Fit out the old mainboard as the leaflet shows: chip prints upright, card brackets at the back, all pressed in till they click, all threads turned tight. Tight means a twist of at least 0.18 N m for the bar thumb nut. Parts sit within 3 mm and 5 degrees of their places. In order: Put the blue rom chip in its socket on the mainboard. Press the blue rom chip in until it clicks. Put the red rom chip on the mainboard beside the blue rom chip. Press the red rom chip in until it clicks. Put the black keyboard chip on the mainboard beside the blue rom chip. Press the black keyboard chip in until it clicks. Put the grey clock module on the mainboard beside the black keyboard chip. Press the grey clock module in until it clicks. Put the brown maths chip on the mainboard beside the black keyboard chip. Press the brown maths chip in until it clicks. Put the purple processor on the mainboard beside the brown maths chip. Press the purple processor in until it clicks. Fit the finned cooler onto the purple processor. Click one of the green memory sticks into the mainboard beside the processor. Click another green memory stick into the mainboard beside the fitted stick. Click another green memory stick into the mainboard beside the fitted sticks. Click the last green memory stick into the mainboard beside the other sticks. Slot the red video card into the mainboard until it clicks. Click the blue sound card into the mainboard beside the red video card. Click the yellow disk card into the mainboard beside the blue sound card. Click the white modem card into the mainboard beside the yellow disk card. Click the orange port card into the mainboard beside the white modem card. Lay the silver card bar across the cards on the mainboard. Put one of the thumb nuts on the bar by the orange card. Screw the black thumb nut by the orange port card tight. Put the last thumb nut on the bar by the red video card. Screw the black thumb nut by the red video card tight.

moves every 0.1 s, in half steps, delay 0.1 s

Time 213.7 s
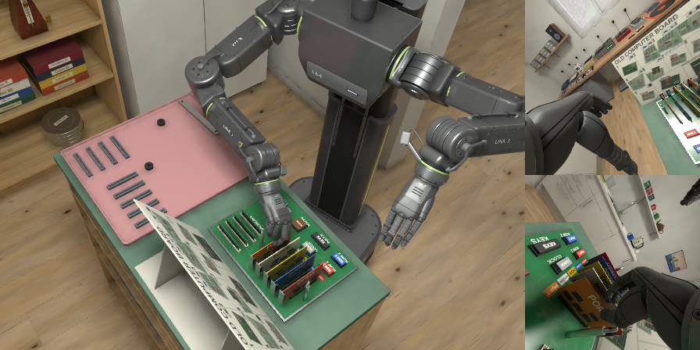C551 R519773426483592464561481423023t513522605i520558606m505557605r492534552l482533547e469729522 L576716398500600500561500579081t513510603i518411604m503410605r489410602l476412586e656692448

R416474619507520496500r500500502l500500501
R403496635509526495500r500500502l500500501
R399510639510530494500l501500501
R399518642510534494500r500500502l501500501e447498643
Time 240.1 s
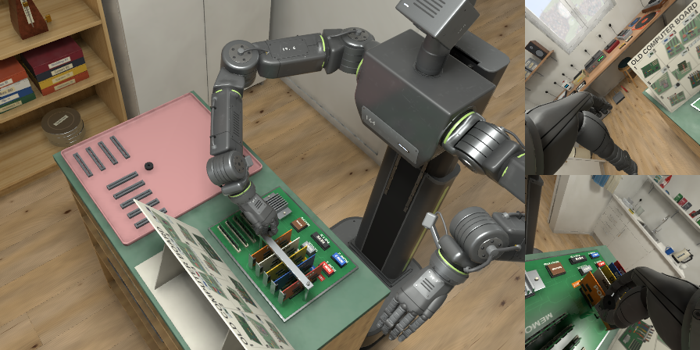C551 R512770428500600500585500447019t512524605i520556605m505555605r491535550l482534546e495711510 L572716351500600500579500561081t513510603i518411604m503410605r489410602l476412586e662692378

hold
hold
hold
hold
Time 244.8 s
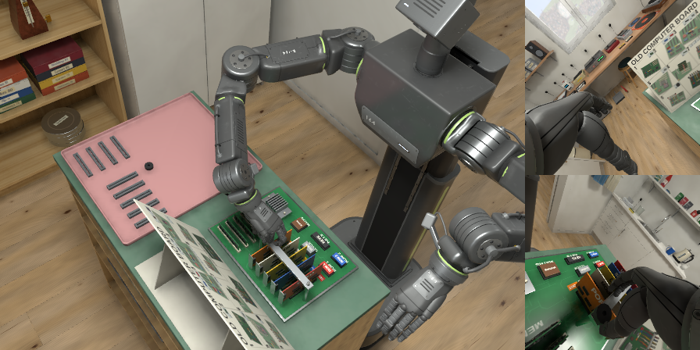C551 R516773426500600500585500447050t507505604i520569605m505568605r492533556l482532550e495712509 L571716351500600500579500561081t513510603i518411604m503410605r489410602l476412586e662692378

R534498508t508503500
R532498494t504504500
R527498482t502505500e506496476
R517498474t500504500e508498469
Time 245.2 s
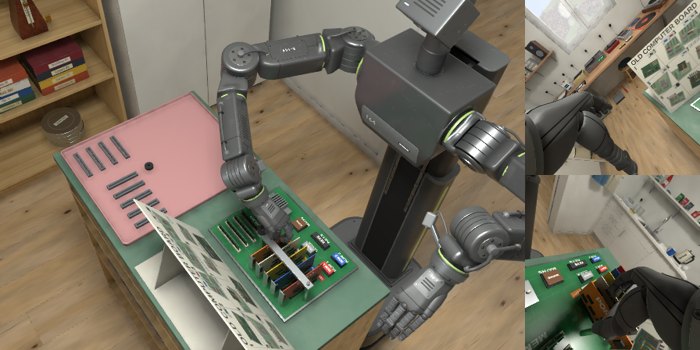C551 R521773427500600500585500447050t517506604i520569605m505568605r492533556l482532550e495712508 L572716351500600500579500561081t513510603i518411604m503410605r489410602l476412586e662692378

R506498471t498505500e511500467
R492500473t495504500
R480500477t493502500
R470500487t491500500
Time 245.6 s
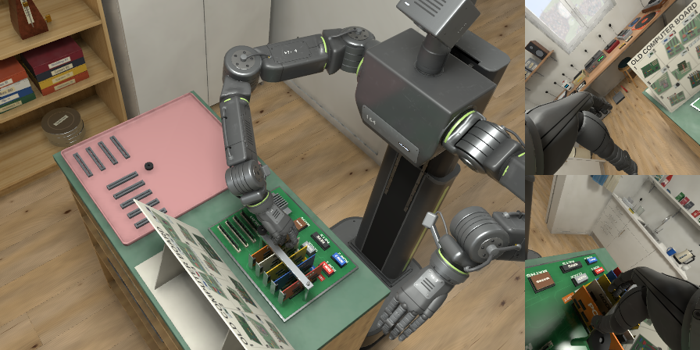C551 R522773422500600500584500446043t520513604i520569605m505568605r492533556l482532550e497712504 L572716351500600500579500561081t513510603i518411604m503410605r489410602l476412586e662692378

R465500499t491497500
R464502513t491494500
R469502525t494490500
R479502534t498488500
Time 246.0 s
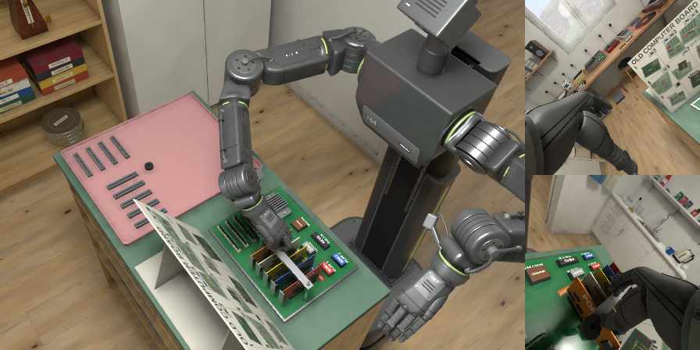C551 R517773421500600500585500447038t508518604i520569605m505568605r492533556l482532550e496713504 L572716350500600500579500561081t513510603i518411604m503410605r489410602l476412586e662692378

R493500538t502488500
R509498535t504491500
R521498530t507495501
R529498517t506499501e497490508
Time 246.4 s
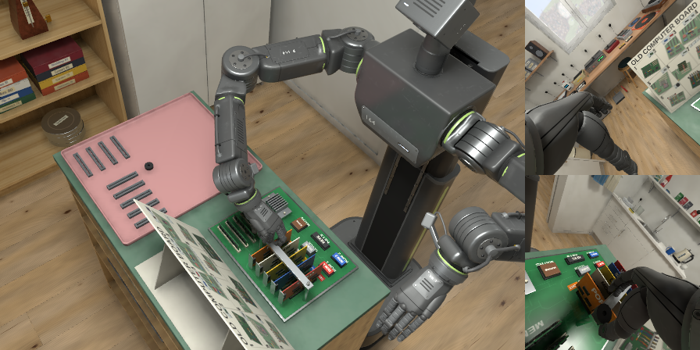C551 R516773426500600500585500447052t508504604i520569605m505568605r492533556l482532550e495713509 L571716351500600500579500561081t513510603i518411604m503410605r489410602l476412586e662692378

R532498506t505503501
R530498492t503504500
R528500483t502507500
R517500474t500507500
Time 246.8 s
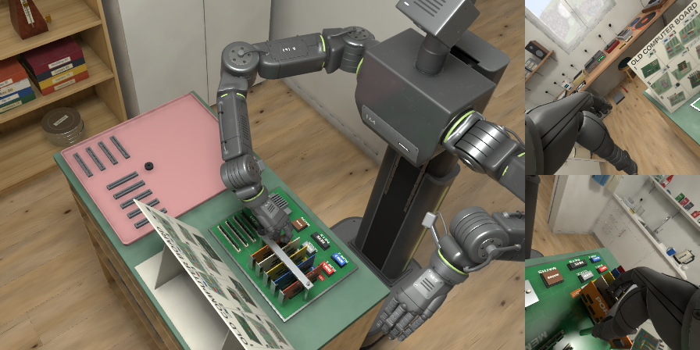C551 R520773427500600500585500447052t515504604i520569605m505568605r492533556l482532550e495711508 L571716351500600500579500561081t513510603i518411604m503410605r489410602l476412586e662692378

R508498469t498508500
R493498471t496508500
R482498476t492507500
R470500487t491503500
